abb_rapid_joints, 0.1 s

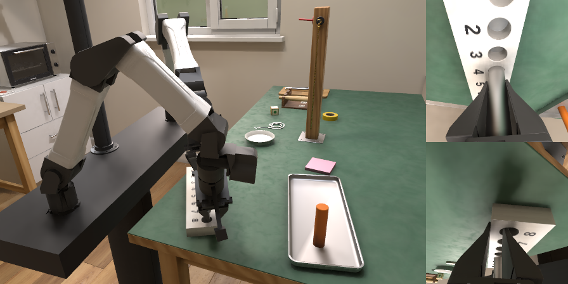R joints 12 30 107 49 62 -103, 392 -189 806, -19 44 -88, -92 -39 0, 17. L joints 55 28 102 24 89 -5, 314 -57 841, 24 -36 -90, 86 51 2, 25. Camera 625 -787 1300, -32 85 -41, 94 33 -5
T_ROB_R: MoveAbsJ [11.6,30.1,106.9,49.0,62.1,-102.9], vmax, fine, tool0;
T_ROB_R: g_MoveTo 17.3;
T_ROB_L: MoveAbsJ [54.7,28.4,101.9,24.0,89.4,-4.6], vmax, fine, tool0;
T_ROB_L: g_MoveTo 24.6;

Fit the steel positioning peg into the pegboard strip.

T_ROB_R: g_MoveTo 16.5;
T_ROB_L: MoveAbsJ [54.7,30.3,98.8,27.1,89.4,-4.6], vmax, fine, tool0;
T_ROB_L: g_MoveTo 14.6;
